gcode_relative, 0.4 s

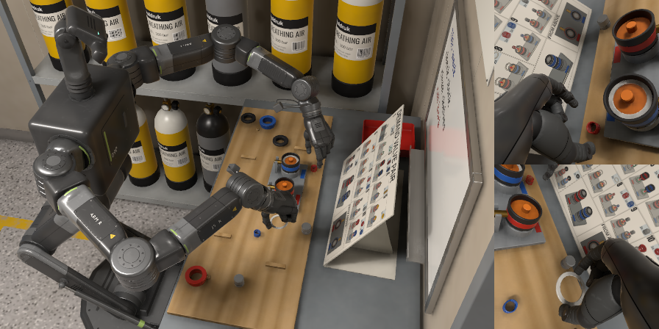R 561 -89 931, 0 0 -100, 75 66 0, 30, tips 15 15 125, 15 76 125, 7 43 72, -10 40 64, -21 39 58. L 615 212 890, -1 0 -100, -57 82 0, 36, tips 15 -12 124, 15 -82 126, 7 -44 74, -10 -40 66, -21 -39 59. Base. Camera 735 -979 2049, -19 68 -70, 97 23 -5

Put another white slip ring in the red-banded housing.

T1 G91 G1 X-8.0 Y85.6 Z10.7 A0.0 B-0.3 C-2.8 S27.4
T2 G91 G1 X0.1 Y0.7 Z-5.2 A0.0 B-0.1 C-1.0 S36.3
